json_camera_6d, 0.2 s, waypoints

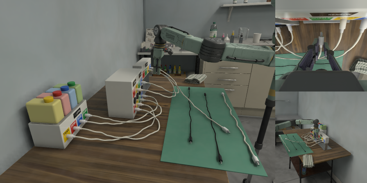R 123 -130 1178, -5 91 41, 30 -37 88, 14. Base. Camera 1229, -4 -93 -37
{"arm": {"position": [0.123, -0.130, 1.178], "rotation": [-0.951, -0.171, 0.256, 0.303, -0.373, 0.877], "gripper": 0.014}, "base": [0.000, 0.000, 0.000]}

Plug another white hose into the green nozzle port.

{"arm": {"position": [0.107, -0.127, 1.184], "rotation": [-0.954, -0.169, 0.248, 0.295, -0.373, 0.880], "gripper": 0.000}, "base": [0.000, 0.000, 0.000]}
